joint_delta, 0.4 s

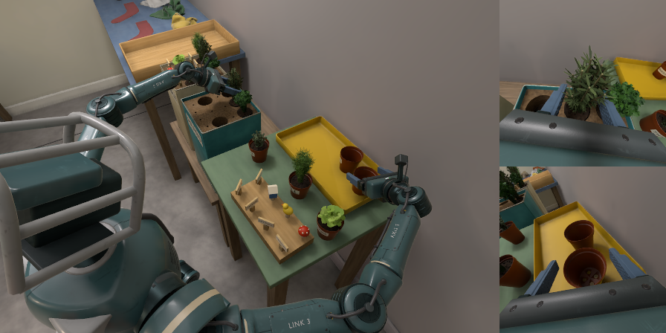R joints 79 42 -71 48 -53 58 -62, 697 -267 79, 51 70 -50, 80 -60 -3, 95. L joints 98 44 -96 55 -56 41 -34, 731 303 142, 71 -45 -54, -53 -85 1, 58. Torso joints 235. Base. Camera 61 -384 770, 48 46 -75, 65 -76 -5

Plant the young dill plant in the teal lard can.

R598563448617493502621501 L606496481478501589540502 B500500500
